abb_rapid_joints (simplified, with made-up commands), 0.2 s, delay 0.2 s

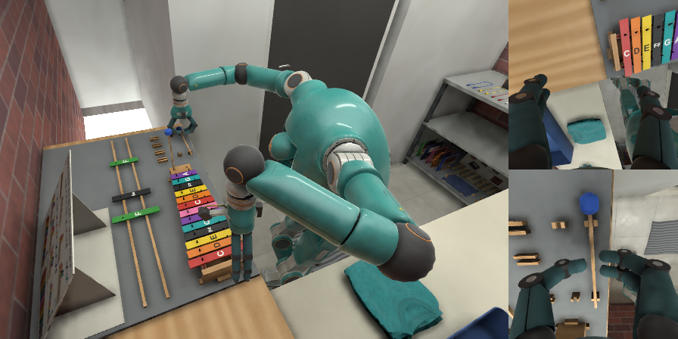R joints 65 69 -45 89 -100 91 13, 520 -359 869, 1 0 -100, -95 -32 -1, 16, tips 0 -17 129, 12 15 131, -12 16 131. L joints 15 106 23 115 -66 102 -55, 339 402 1080, 0 0 -100, 0 -100 0, 126, tips 0 75 145, 12 -74 147, -12 -74 147. Torso joints 452. Base. Camera 396 797 1646, -14 -75 -65, -99 12 8
T_ROB_R: MoveAbsJ [65.2,69.1,-45.0,89.2,-100.1,91.1,13.3], v10, fine, tool0;
T_ROB_R: g_MoveTo 15.6;
T_ROB_R: Set_thumb [0.0,-17.0,129.5];
T_ROB_R: Set_index [11.5,15.5,130.8];
T_ROB_R: Set_middle [-11.5,15.9,130.6];
T_ROB_L: MoveAbsJ [14.6,106.3,23.1,115.1,-66.3,101.6,-54.7], v10, fine, tool0;
T_ROB_L: g_MoveTo 126.1;
T_ROB_L: Set_thumb [0.0,75.1,145.4];
T_ROB_L: Set_index [11.5,-74.1,146.5];
T_ROB_L: Set_middle [-11.5,-74.1,146.5];
Set_torso [452.1];
Set_base [0.0,0.0,0.0];

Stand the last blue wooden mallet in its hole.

T_ROB_R: MoveAbsJ [63.7,68.0,-45.9,88.1,-101.5,88.9,12.8], v80, fine, tool0;
T_ROB_R: Set_thumb [0.0,-17.8,129.5];
T_ROB_R: Set_index [11.5,15.6,130.7];
T_ROB_R: Set_middle [-11.5,16.2,130.6];
T_ROB_L: MoveAbsJ [14.6,106.3,23.2,115.1,-66.3,101.7,-54.6], v10, fine, tool0;
